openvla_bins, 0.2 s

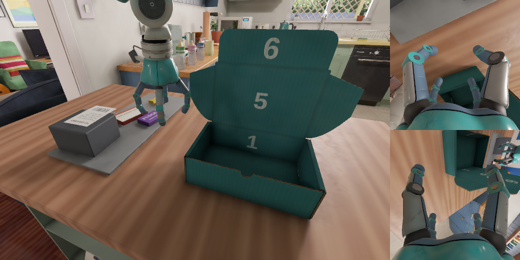R 383 -69 279, -62 51 59, -24 -84 48, 126, tips 0 -73 123, 73 0 123, 0 73 123, -73 0 123. L -76 -51 438, -2 77 63, -6 -63 77, 85, tips 0 50 124, 49 0 124, 0 -48 124, -49 0 124. Base. Head 20 31. Camera 1150, 0 -85 -52

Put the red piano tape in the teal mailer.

128 128 128 128 128 128 255 128 128 128 128 128 128 128 128 128 128 128 128 93 114 144 145 163 155 247 128 134 127 135 128 128 128 121 128 122 128 128 128 128 128 128 128
